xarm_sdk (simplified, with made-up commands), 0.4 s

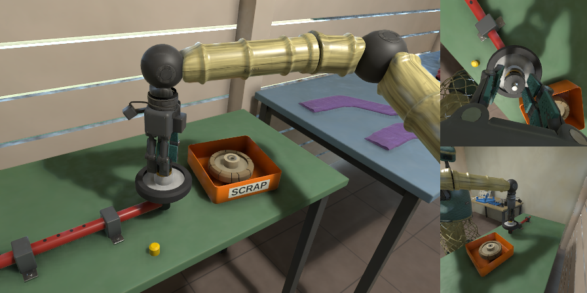R 787 -199 161, 1 0 -100, 36 -93 0, 48. Camera 347 275 628, 43 -72 -54, -82 -56 9
arm.set_servo_cartesian([787.1, -199.0, 160.9, 179.9, -0.3, 21.2])
arm.set_gripper_position(365)

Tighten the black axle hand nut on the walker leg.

arm.set_servo_cartesian([787.0, -200.1, 160.9, 179.9, 0.2, 68.8])
